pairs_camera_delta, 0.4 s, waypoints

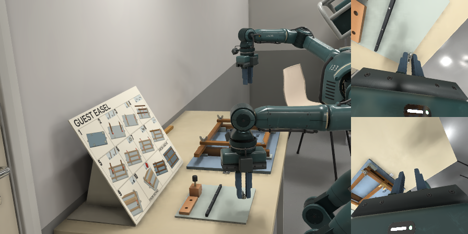R 330 -163 1907, 6 96 26, 70 -23 68, 27. L 180 201 1103, 5 97 26, 100 -6 1, 12. Base. Camera 1323, -6 -96 -26

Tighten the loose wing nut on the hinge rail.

R: position x=+10 y=+15 z=-39 rotation rx=-2.1 ry=-37.5 rz=-9.9 | L: position x=+30 y=-48 z=+77 rotation rx=-1.5 ry=-22.8 rz=-6.4 grip=-12 | base forward=+0 left=+0 turn_left=+0.0
